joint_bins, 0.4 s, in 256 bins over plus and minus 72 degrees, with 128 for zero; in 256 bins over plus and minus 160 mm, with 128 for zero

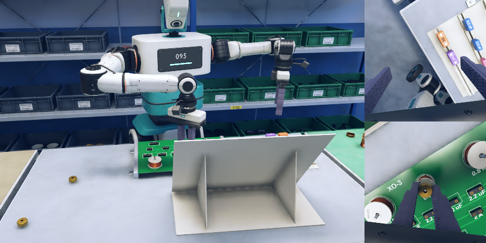R joints 90 30 -92 103 -91 88 128, 434 -100 888, 0 0 -100, -82 -58 0, 25. L joints 116 88 -105 124 -83 98 -90, 330 389 957, 0 0 -100, 80 -60 -1, 128. Torso joints 337. Base. Camera 1311 -487 1423, -85 36 -40, 39 92 0

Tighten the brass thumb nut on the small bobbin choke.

127 128 129 129 127 128 190 72 128 128 128 128 128 128 128 255 129 128 128 128
